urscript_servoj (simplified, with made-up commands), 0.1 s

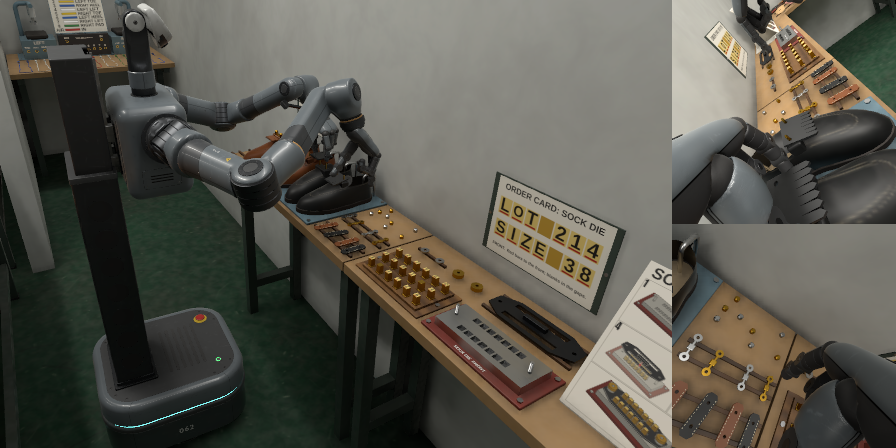R joints 35 82 -15 119 76 -104 46, 497 -363 953, -37 -11 -92, 92 -20 -34, 71, tips 17 -13 122, 29 105 123, 6 44 75, -13 41 67. L joints 58 31 -37 102 74 -80 -11, 564 -41 899, 2 -1 -100, -23 97 -2, 33, tips 17 -12 123, 26 -78 125, 6 -45 63, -14 -43 56. Torso joints 507. Base. Camera -140 -1425 1485, 42 77 -48, 88 -47 3
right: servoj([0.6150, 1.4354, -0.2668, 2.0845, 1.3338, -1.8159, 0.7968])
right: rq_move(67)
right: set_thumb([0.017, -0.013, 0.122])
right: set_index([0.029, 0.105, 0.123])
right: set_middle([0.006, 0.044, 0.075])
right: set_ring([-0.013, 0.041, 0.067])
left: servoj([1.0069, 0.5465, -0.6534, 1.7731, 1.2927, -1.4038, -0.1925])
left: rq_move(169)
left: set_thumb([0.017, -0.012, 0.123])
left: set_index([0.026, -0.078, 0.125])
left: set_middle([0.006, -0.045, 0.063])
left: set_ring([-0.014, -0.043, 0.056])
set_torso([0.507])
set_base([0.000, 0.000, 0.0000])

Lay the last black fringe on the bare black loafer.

right: servoj([0.6158, 1.4349, -0.2676, 2.0846, 1.3333, -1.8162, 0.7971])
right: set_index([0.029, 0.106, 0.124])
right: set_middle([0.006, 0.044, 0.076])
right: set_ring([-0.013, 0.040, 0.067])
left: servoj([0.9907, 0.5400, -0.6691, 1.8056, 1.2740, -1.3945, -0.1704])
left: rq_move(209)
left: set_thumb([0.020, -0.033, 0.120])
left: set_index([0.024, -0.057, 0.121])
left: set_ring([-0.013, -0.043, 0.056])
set_base([0.000, 0.000, -0.0004])
